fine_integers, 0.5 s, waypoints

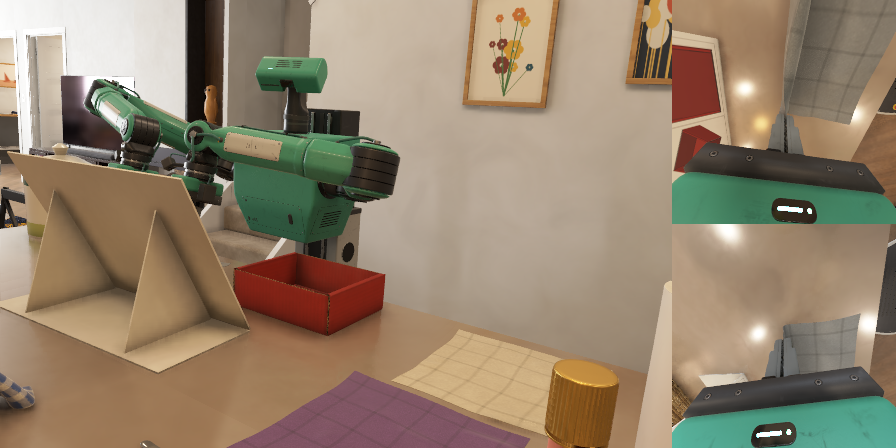R 554 -85 1009, 22 0 -97, -97 -1 -22, 1. L 549 144 1007, 23 0 -97, -97 -1 -23, 2. Base. Camera 1288 1095 1286, -78 -59 -20, -61 79 6
55385,-8466,100861,-21184,20885,-2384,143,54896,14379,100696,-21022,20889,-2424,174,0,0,0

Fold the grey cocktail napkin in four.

51862,-8786,100158,-20647,20373,-3318,34,51202,14086,99871,-20512,20378,-3256,331,9,-14,0
